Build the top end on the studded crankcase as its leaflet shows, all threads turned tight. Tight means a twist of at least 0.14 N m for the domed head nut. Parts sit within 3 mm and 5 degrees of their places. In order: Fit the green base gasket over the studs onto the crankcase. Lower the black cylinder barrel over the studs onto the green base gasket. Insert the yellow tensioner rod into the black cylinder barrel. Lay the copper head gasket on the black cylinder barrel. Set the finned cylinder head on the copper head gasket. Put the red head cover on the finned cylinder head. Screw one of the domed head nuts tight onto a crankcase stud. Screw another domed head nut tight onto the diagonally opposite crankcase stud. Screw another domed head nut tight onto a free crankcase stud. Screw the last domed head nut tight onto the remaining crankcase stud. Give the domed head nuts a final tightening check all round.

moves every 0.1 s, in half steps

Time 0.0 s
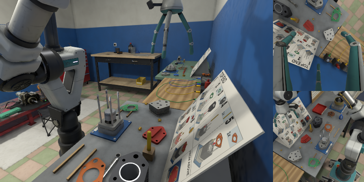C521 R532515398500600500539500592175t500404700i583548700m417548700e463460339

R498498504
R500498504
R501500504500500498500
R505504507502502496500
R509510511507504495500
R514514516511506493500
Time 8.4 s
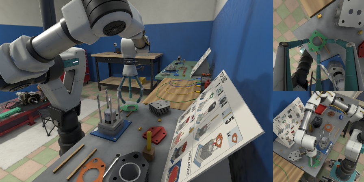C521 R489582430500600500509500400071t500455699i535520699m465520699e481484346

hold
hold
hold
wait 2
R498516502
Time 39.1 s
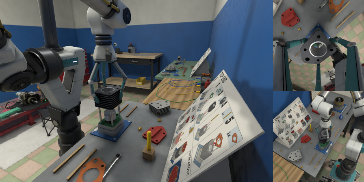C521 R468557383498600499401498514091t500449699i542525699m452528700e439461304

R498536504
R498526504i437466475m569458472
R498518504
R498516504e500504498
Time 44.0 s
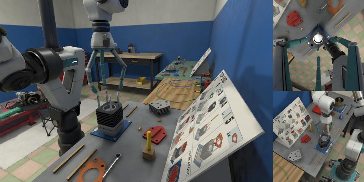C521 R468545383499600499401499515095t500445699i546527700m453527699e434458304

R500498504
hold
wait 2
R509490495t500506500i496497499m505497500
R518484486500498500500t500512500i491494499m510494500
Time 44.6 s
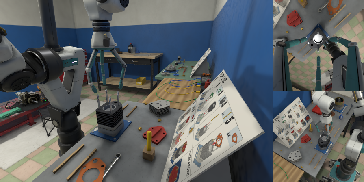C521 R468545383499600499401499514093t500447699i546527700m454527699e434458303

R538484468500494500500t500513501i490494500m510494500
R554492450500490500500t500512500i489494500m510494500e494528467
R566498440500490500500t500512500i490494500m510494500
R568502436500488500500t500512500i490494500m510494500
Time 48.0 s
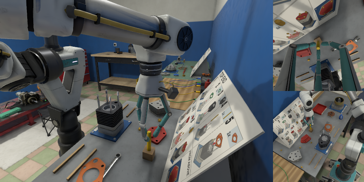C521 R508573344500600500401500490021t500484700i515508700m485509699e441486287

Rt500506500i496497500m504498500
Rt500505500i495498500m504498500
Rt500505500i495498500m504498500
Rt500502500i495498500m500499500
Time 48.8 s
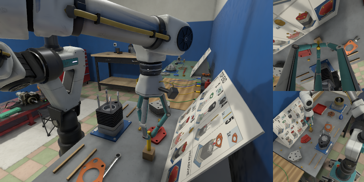C521 R508573344500600500401500490009t500490699i508505699m488508700e441486287

Rm517490493
hold
Rt500511496m516489493
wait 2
R500476504
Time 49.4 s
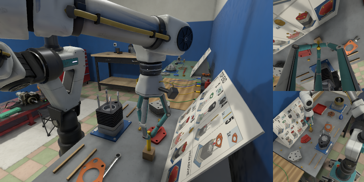C521 R508573344500600500401500490008t500491699i508505699m489508699e441486287

R500454504e488480503
R497434506
R493428511
R482432534i486494494m515488493
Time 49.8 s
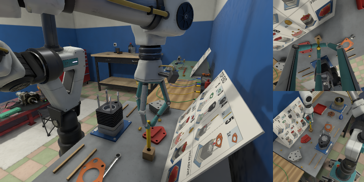C521 R507564344500600500401500490008t500491699i508505699m489508699e439481288

R468442561
R455450585
R447456600e510460533
R445456606e511456540
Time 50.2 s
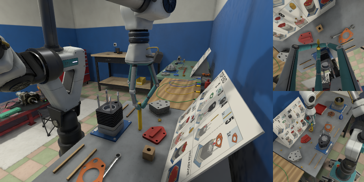C521 R499553360500600499401500490008t500491699i507505699m488507699e440475293

R442456608e513454544
R441456608
R441458608
R441458608
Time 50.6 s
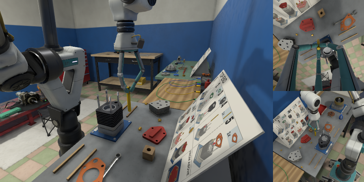C521 R489546379500600499401500490008t500491699i507505699m488507699e443465303

R442458608
R445460602t499510497m517488493e511458560
R449466588e505462555
R455482555
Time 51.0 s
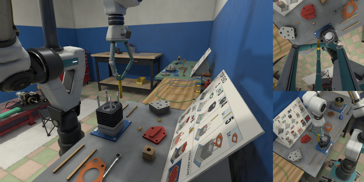C521 R480539395500600499401500490008t500491699i507505699m488507699e446457315

R461498519
R471512488
R479516475
R488512480
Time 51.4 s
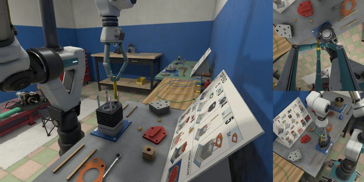C521 R474541395500600500401500490008t500491699i507505699m488507699e444456313

Rt499511497i487495495
hold
R500500504
hold
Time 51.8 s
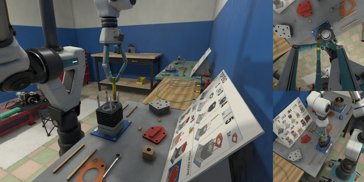C521 R474542394500600500401500490008t500491699i507505699m488507700e443457312

hold
hold
R500504502
R500508502498500498500
R500510502
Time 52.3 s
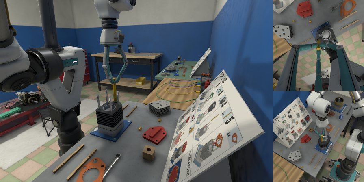C521 R474543394500600499401500490008t500491699i507505699m488507700e443457312

R498508502t499511496i488495495m518488492
R498508504500500498500
R498510504
R500512504
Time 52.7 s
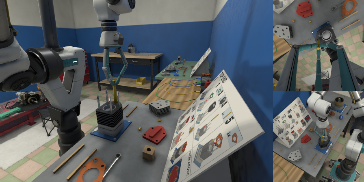C521 R474544394501600499401501490008t500491699i507505699m488507699e444458312

R500512502
R500508502
hold
hold
hold
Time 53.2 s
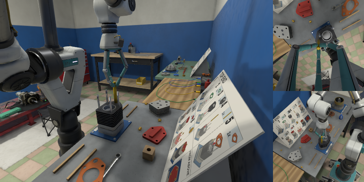C521 R474546394501600499401501490008t500491699i507505699m488507699e444458312

R498514502
R498530502
R498542504
R500546504e514512500
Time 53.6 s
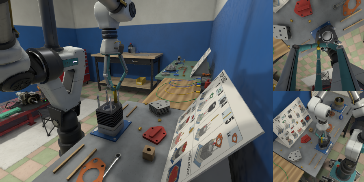C521 R474552394501600499401501490008t500491699i507505699m488507699e446459312

R500546504e514510500
R498542502e512512499
R498538502e512512497
R498532502
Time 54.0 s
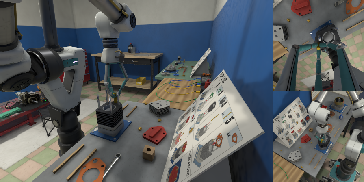C521 R474559394501600499401501490008t500491699i507505699m488507699e449461313

R500528502
R498526504t499510496m519488491
hold
hold
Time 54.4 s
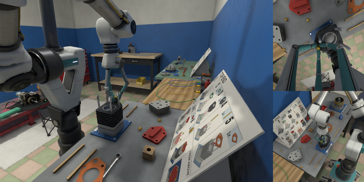C521 R474564394501600499401501490008t500491699i508505699m489507699e451462313

R500500502
Rt499511497i488496496
hold
hold
hold
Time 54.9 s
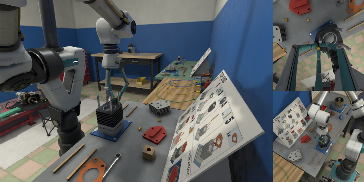C521 R474564394501600499401501490008t500491700i508505699m489507699e451463313

Rt500505498i494498498m509494496
Rt500500499i499500500m500499500
Rt500499500i501500500m499500500
Rt500498500i502501500m499501500
Rt500498500m499501500
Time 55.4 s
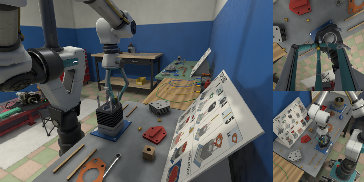C521 R474564394501600499401501490013t500489700i510506699m487509700e451463313

Rt500497500i502502500m498501500
Rt500493500i505503500m495502500
Rt500494500i505503500m497501500
Ri504502500m499500500
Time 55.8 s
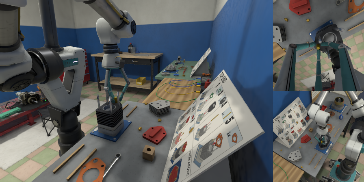C521 R474564394501600499401501490023t500482699i514508699m483510700e451463313

Rm501499500
hold
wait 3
R498488504
R498470504
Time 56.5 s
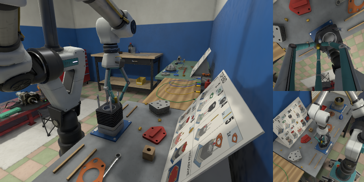C521 R474563394501600499401501490024t500482699i515509699m484509700e451462313

R500444504500500502500
R500420502
R500414502
R500424504500500502500e473482493
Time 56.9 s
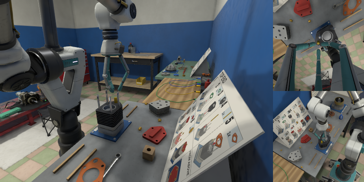C521 R474550394500600500401500490024t500482699i515509699m484509700e447460312

R500450504e482488498
R500474504
hold
hold
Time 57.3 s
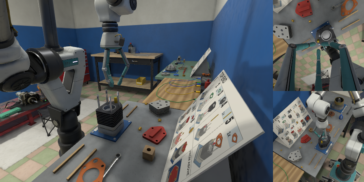C521 R474545394500600499401500490024t500482699i515509699m484509700e444458312

hold
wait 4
R497490490500496500500t500497500i503501500m498501500
R495482473500490500500t500492500i508504500m493504500
R489484438500482500500t500487500i512507500m488507500
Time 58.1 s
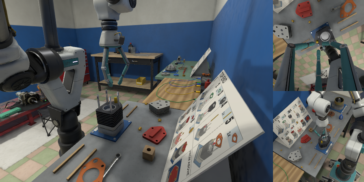C521 R474544391500600500401500486034t500476699i520512700m480512700e443459310

R485490408498472500500t500484500i515509500m485508500
R482496387498468500500t500483500i515509500m485509500e433554403
R481498379498464500500t500483500i516509500m485509500e421558404
R479500379498464500500t500483500i516509500m484509500
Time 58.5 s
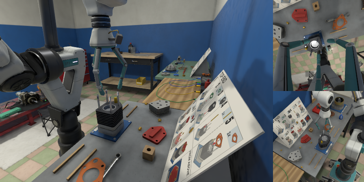C521 R471543370500600499406500466078t500454700i539523700m461523700e432467294

R480504381498464500500t500488500i511506500m489506500
R482522387496462500500
R485544395496460500500e425580434
R485570411496462500500e434580446
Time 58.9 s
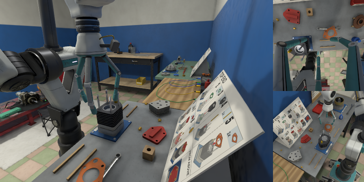C521 R467549348501600499417500444096t500445700i547527700m453527700e417481279

R487590428496462500500e443578455
R487600438496464500500e447578459
R489604440498464500500e446578467
R489604440498464500500e439578468
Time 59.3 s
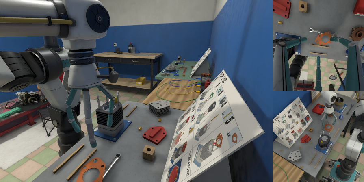C521 R465567336501600498432499427096t500445700i547527700m453527700e408495272

R489600442498466500500e439570474
R490582452498472498500
R492560467498480498500
R496532481498488498500
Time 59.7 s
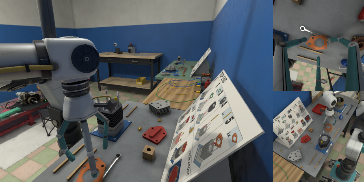C521 R464581328502600498444500417096t500445700i547527700m453527700e399505268

R499512494
hold
hold
hold
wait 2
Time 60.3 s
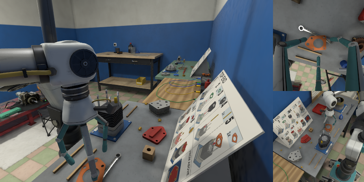C521 R464583326503600498446499416096t500445700i547527700m453527700e398507268

R500514504
R500530504500498498500
R500540504
R500538504
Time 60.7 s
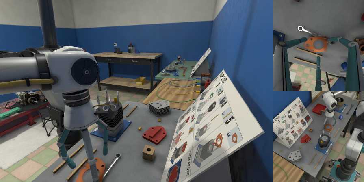C521 R464587327503600498447500415096t500445700i547527700m453527700e398508268

R500530504498500498500
R500522504
R500518504
R500516502
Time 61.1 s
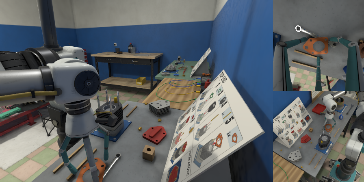C521 R464592327504600497447500415096t500445700i547527700m453527700e399510267

R500510502
hold
Rm496501500
hold
Rm494502500
hold
Rm493502500
